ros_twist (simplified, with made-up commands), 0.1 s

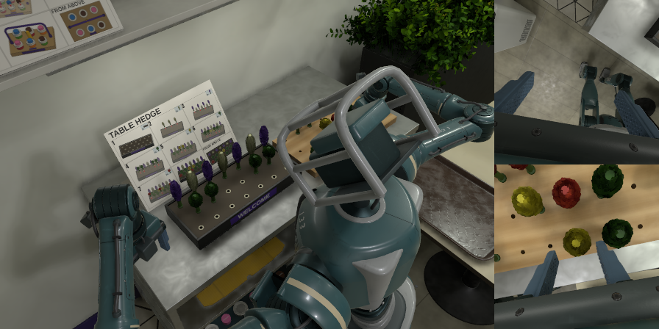R 224 -605 984, 32 -12 -94, -33 -94 1, 52. L 361 298 1183, 1 0 -100, 0 -100 0, 110. Base. Camera -81 519 1897, 41 -57 -71, -84 -53 -6

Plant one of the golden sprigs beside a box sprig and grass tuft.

right_twist: {linear: {x: 0.012, y: -0.006, z: -0.081}, angular: {x: 0.00, y: 0.00, z: 0.00}}
right_gripper: {position: 0.052}
left_twist: {linear: {x: 0.000, y: 0.000, z: 0.000}, angular: {x: 0.00, y: 0.00, z: 0.00}}
left_gripper: {position: 0.110}
cmd_vel: {linear: {x: 0.000, y: 0.000}, angular: {z: 0.00}}
